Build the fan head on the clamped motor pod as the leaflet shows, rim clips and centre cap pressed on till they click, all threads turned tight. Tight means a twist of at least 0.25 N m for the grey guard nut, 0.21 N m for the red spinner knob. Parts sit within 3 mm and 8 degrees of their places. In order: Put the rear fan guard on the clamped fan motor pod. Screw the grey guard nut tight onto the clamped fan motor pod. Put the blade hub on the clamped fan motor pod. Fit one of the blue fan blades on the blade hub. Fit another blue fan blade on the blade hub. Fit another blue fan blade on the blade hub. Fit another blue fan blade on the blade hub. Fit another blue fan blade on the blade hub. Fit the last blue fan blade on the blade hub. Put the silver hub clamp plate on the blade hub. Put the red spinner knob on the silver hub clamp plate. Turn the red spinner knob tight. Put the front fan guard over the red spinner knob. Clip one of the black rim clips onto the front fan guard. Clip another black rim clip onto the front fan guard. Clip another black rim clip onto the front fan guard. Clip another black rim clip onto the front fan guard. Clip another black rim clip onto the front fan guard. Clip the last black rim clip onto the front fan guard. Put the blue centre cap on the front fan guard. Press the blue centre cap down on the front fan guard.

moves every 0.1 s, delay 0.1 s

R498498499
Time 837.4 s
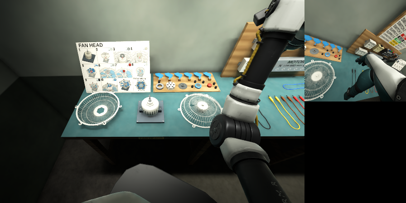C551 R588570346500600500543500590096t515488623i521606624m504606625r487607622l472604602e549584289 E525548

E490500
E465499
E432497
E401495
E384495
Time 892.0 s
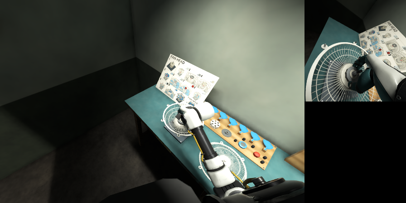C546 R541654361500600500478500598044t515516624i524577625m506575625r490540561l479540555e561631263 E485546

Rr500500497l500500498
hold
R499498500500504500500r500501498l500501498
R499498500500508500500
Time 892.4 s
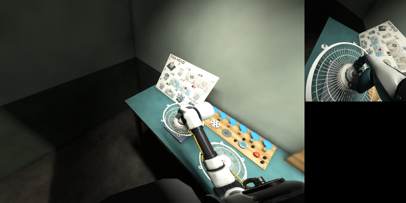C546 R541654361500600500480500598044t514516624i524576625m506575625r490540558l479541553e560631263 E485546

R499498500501510500500
R499498499501511500500r499501499l500501499
R499498499500511500500
R500498500500511499500t508530493m499486496r500501499
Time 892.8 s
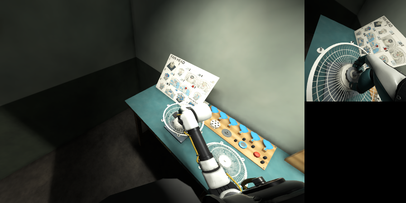C546 R541654361500600500494500600043t510517624i525576625m507576625r490541557l478542552e555633262 E485546

R500498500500512499500
R500498499500512500500t511530493r500502499
R500498499500509500500
R500498500500506500500t513530493
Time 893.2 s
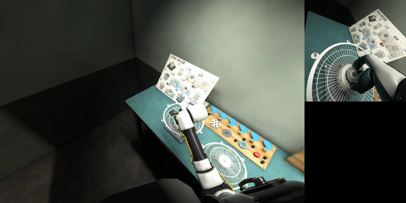C546 R541654361500600500508500600043t509517624i525575625m507575625r490543556l478542551e551634262 E485546

R500498500500505499500
R499498499500505499500t515530493
R499498499500505500500
R499498500500505500500
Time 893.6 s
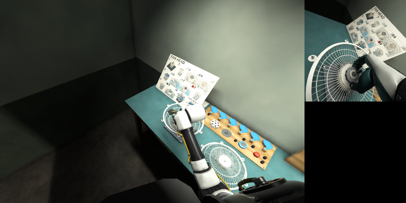C546 R541654361500600500513500599043t509517624i525575625m507575625r490543556l478542551e548634262 E485546

R499498499500500500500t516530492
hold
Rt517530492i496485497
hold
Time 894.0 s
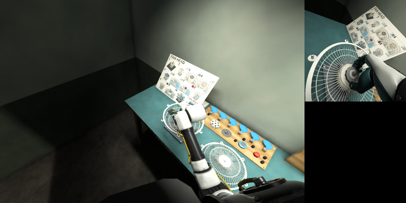C546 R541654361500600500511500599043t511517624i525576625m507575625r490543556l478542551e549634262 E485546

hold
Rt514529492m499487496
Rt508514498i498493499m499494499
Rt500499500i501500500m501500500
Rt500498500i500502500m500502500
Rt501496500i500504500m500504500
Rt503489500i499511500m500511500r500498502l500499502
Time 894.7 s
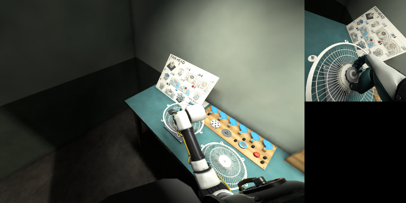C546 R541654361500600500512500599047t510515624i525578626m506577625r490543556l478542551e548634262 E485546

R499498500t504488500i499512500m500513500r500499504
Rt503493500i499507500m500508500r500498507l501498505
Rt502499500m500502500l500499504
Ri500499500r500500504l500500503
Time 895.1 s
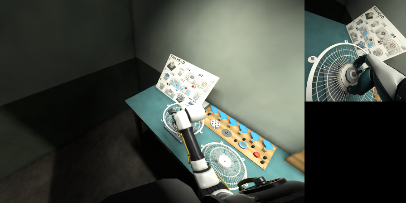C546 R541654361500600500513500599069t513504624i524589626m506589625r490541561l478540555e548634263 E485546

R499498499t501501500r500500502l500500502
Rr500500502
R499497499
R499492499r500500502l500500501
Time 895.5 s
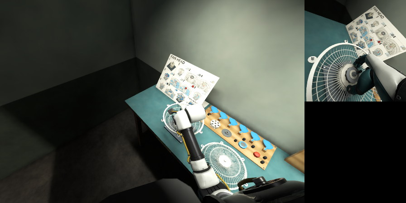C546 R541654361500600500513500599067t514506624i524588626m506588626r490541565l478540558e548634263 E485546

R499483500r500499501
R499473500
R499466500
R509467501500497500500l501499501
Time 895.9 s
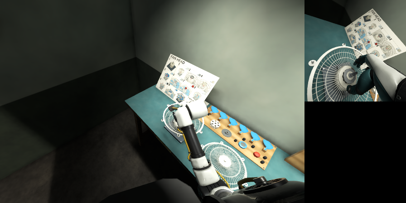C546 R541645361500600500513500599067t514506624i524588626m506588626r490540566l478540559e549633267 E485546

R524471502501493501500
R536479503501490501500
R542488504501490500500
R543495505501492499500
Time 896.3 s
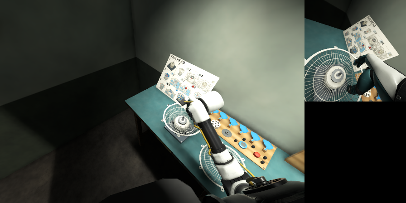C546 R554636362500600502501498600067t515506624i524588626m506588626r490540566l479539559e578622268 E485546

R546500507500493499500
R549505509498494499500
R553512508496496500500
R553519506496498501500
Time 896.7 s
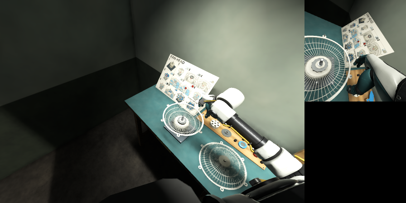C546 R574639365501600499492501600067t515506624i524588626m506588626r490540566l479539559e605596266 E485546

R550529503497498501500
R544537500499497501500
R536542497502497500500
R530542497504497499500
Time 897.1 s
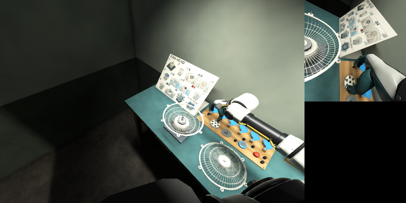C546 R592653365500600497489503599067t515506624i524588626m506588626r490540566l479539559e608590264 E485546

R519536497503498499500
R509525499502498500500
R502514500
R500506500
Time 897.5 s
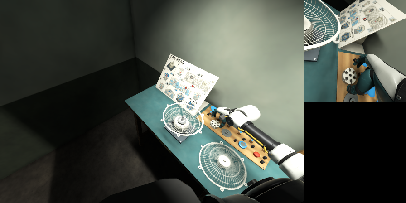C546 R598665365500600500486500599067t515506624i524588626m506588626r490540566l479539559e604598263 E485546

R499502500
hold
hold
hold
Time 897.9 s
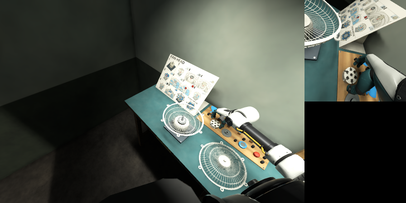C546 R598666365500600500486500599067t515506624i524588626m506588626r490540566l479539559e603599263 E485546

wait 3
R499499501500500499500
R500501502500499499500
R499504502
R499508501
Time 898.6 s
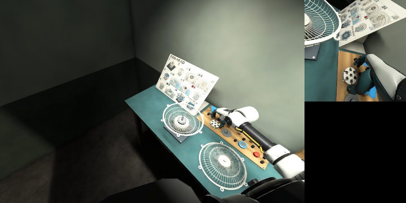C546 R598667366501600500485500599067t515506624i524588626m506588626r490540566l479539559e602601263 E485546

R499511500
R500512499
R499510499
R499507500
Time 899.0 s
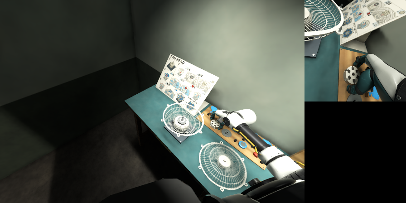C546 R599672366500600500485500599067t515506624i524588626m506588626r490540566l479539559e599605264 E485546

hold
R499500499
hold
hold
hold
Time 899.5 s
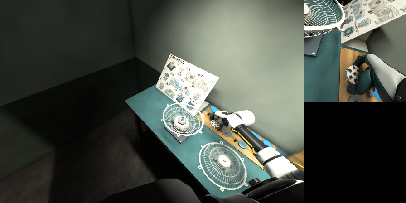C546 R598673366501600500485500599067t515506624i524588626m506588626r490540566l479539559e598606264 E485546

Rt500506501i500496500m500495500
hold
Rt500505500i500496500m500495500
Rt500503500i500496500m500495500
Rt500502500i500496500m500495500
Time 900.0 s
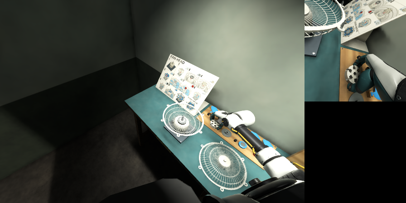C546 R598673366501600500485500599056t515511625i524583626m506582626r490540566l479539559e598606264 E485546

Rt500503500i500495500m500498500
Rt500499500i500495500m500501500
Rt500500499i499500500m500499500
Rt501507499i499498499m500496499r500500499l500500499
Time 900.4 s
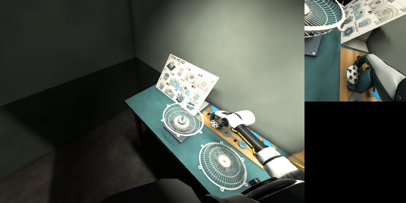C546 R598673366501600500485500599056t515510625i524580626m506581626r490540566l479539559e598606264 E485546

Rt501514499i499496499m500493498r500500497l500500497
Rt501515499i500493499m500492498l501500497
Rr500500497
Rt500515499i500492500m500491499r500500497l501501498
Rl500500498
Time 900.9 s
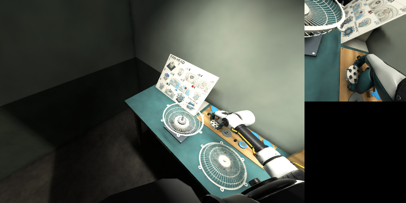C546 R598673366501600500485500599052t515512625i524580625m507579625r490540562l479540555e598606264 E485546

Rr500500497l500500498
Rt501515498r500500497l500500498
hold
R499496500i499493499r500501498l500501498
R499486500
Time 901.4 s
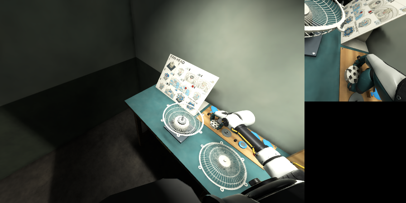C546 R598673366501600500485500599052t515512624i524579626m507579626r490540559l479540553e598606264 E485546

R497473500500499500500
R492459502499497500500r499501499l500501499
R486449505498495501500
R477445509497494501500
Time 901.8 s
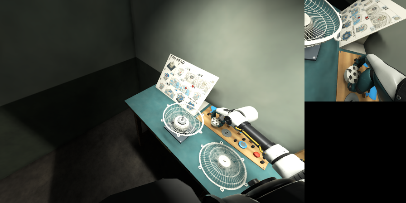C546 R596662367500600499482501598051t515512624i524579626m507579626r490541557l478541552e605595265 E485546

R469446510496494500500r500501499l500501499
R458453510498495499500
R451461507500497499500
R444471502503498500500r500502499
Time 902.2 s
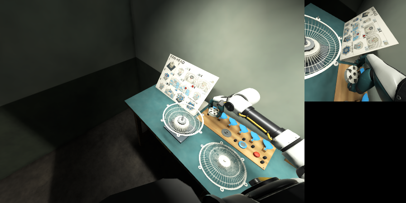C546 R583642370501600496475504597051t515512624i524579626m507579626r490542556l478542551e604594271 E485546

R441479496504500500500
R439489488503502501500
R440495481501503501500
R443501478500504501500
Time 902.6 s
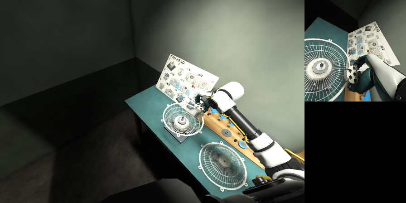C546 R560635368500600500476500597051t515512624i524579626m507579626r490543555l478542551e588613272 E485546

R448504479500504501500
R463507485499504500500
R479507492499503499500
R491505497499502498500
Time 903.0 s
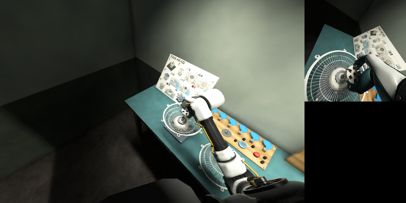C546 R542637361500600500482500598051t515512624i524579626m507579626r490543555l478542551e565628270 E485546

R496503499
hold
hold
hold
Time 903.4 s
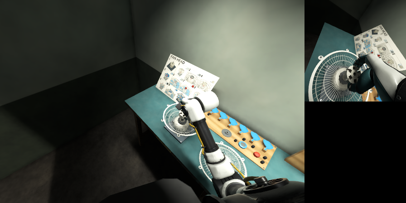C546 R541638361501600500483501598051t515512624i524579626m507579626r490543555l478542551e561629270 E485546

hold
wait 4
R499500500501499500500
R499502500
R499504499
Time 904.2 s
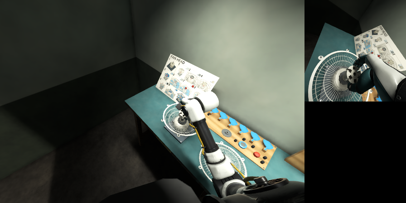C546 R541639361501600500482500598051t515512624i524579626m507579626r490543555l478542551e562629269 E485546

R499505499
R499505499
R499505500
R499505500
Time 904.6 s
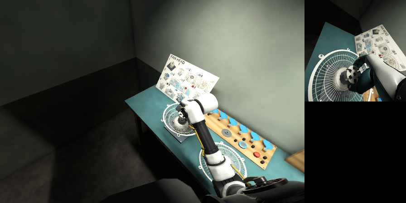C546 R541642361501600500482500598051t515512624i524579626m507579626r490543555l478542551e561630268 E485546

R499505500
R499504499
R499504499
R499504499
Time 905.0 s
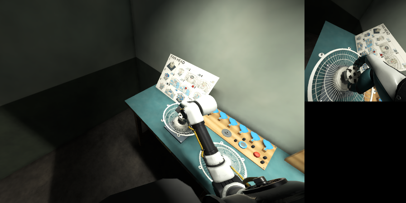C546 R541644361501600500482500598051t515512624i524579626m507579626r490543555l478542551e561630267 E485546

R499504500
R499505500
R499505499
R499505499
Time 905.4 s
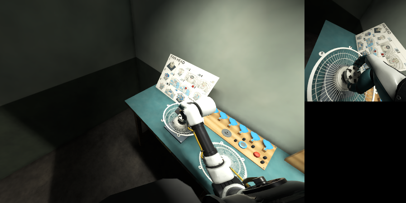C546 R541647361501600500482500598051t515512624i524579626m507579626r490543555l478542551e560631266 E485546

R499504499
R499504500
R499503500
R498502500
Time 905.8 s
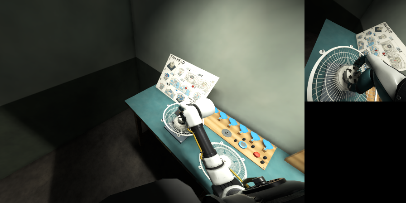C546 R541649361501600500482500598052t515512624i524579626m507579626r490543555l478542551e560631265 E485546

R499501499
R499500499
hold
R499499500
hold
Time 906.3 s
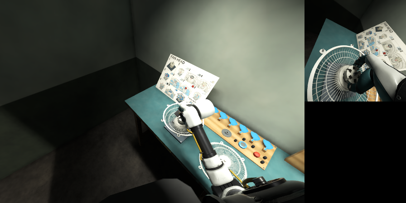C546 R541650361501600501482500598052t515512624i524579625m507579626r490543555l478542551e560631265 E485546

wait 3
R499500500
hold
hold
Rt500513498i500494499m499494498
Rt500506500i500498500m500497500
Rt500499500i500501500m500501500
Rt500497500i500503500m500503500
Rt500496500i500505500m500505500
Rt500496500
Rt500498500i500503500m500504500r500499502l500499501
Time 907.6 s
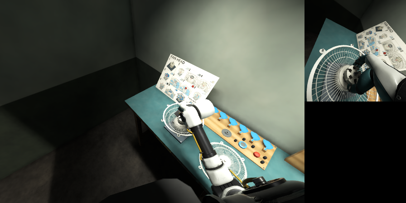C546 R541650361501600500482500598061t515508624i524584625m506583626r490543555l478542551e560631265 E485546

Rt501500500r500496504l501497503
Rt500501500r500499505l500498504
R499494500t500501500r500499503l501498506
R499490500r500500506
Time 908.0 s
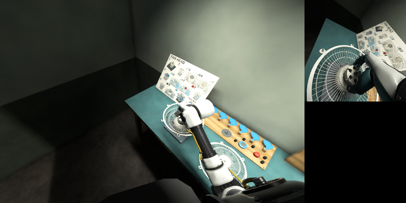C546 R541649361501600500482500598062t515508624i524585625m506585625r490541560l478539555e560631265 E485546

R499482500l501500504
R498476499r500499504l500500502
R498473500r500500502l500500502
R499476500
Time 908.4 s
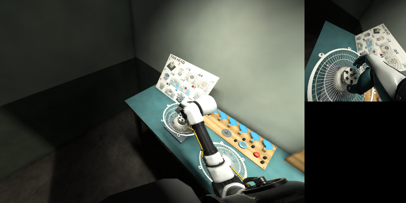C546 R540641361501600501482500598062t515508624i524585625m506586625r490540565l478539559e561630268 E485546

R499484500
R499493499
hold
hold
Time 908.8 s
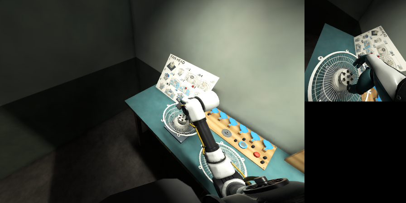C546 R541637361501600501482500598062t515508624i524585625m506586625r490540566l478539560e562629270 E485546

hold
Rt500499500i499502500m500497499
Rt500494501i497509501m499480492
Rt500486500i494515500m499464474
Rt500483499i494515499m500464458
Rt500486498i494511497m501479463
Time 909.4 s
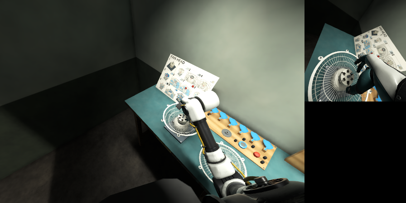C546 R541637361501600500482500598065t515495625i519600626m505550599r490540566l478539560e562629270 E485546

hold
Ri498502499m500498493
Rm500500495
R499498500t500503501i499497501m500500496
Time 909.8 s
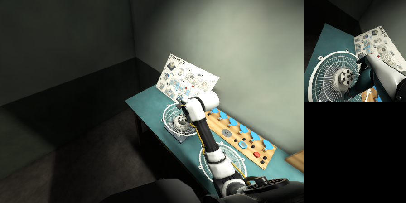C546 R541637361501600500482500598070t515488623i515603625m506543578r490540566l478539560e562629270 E485546

R502493501499497499500t500512502i500488501
R506488502498493499500t500511501m500500499
R520488507497489499500t500513500i500490499
R536493512496485498500t500509499i500491499
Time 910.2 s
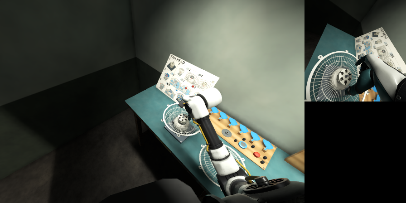C546 R545634362502600498473502596051t515500625i515590626m506543575r490540566l478539560e571624274 E485546

R550498514496485497500t500512500i500489500
R558502512497487497500t500513500i500487500
R561505509498489498500t500513500i500488500
R562507506499490499500t500510500i500488500
